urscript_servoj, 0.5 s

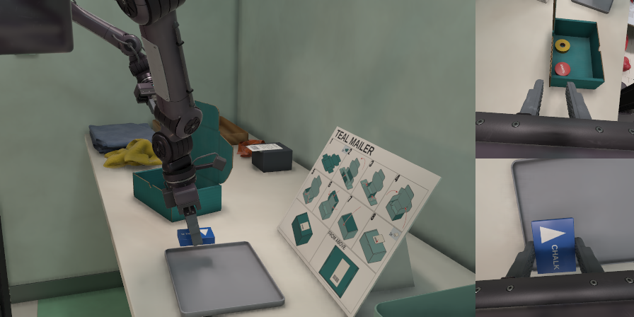R joints 42 81 -104 112 -20 -33 124, 275 -374 72, 19 -8 -98, -38 -93 0, 54. L joints 75 57 -107 85 -35 36 35, 489 177 217, -1 -74 -67, -100 1 1, 32. Torso joints 923. Base. Camera -248 -1268 535, 56 78 -27, 82 -58 1
servoj([0.7311, 1.4136, -1.8159, 1.9514, -0.3506, -0.5807, 2.1633]) # right
rq_move(129) # right
servoj([1.3051, 0.9920, -1.8648, 1.4902, -0.6044, 0.6225, 0.6102]) # left
rq_move(181) # left
set_torso([0.923])
set_base([0.000, 0.000, 0.0000])

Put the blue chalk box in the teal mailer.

servoj([0.7613, 1.4985, -1.7750, 2.0481, -0.4369, -0.5868, 2.1879]) # right
rq_move(138) # right
servoj([1.3051, 0.9914, -1.8650, 1.4890, -0.6044, 0.6223, 0.6101]) # left
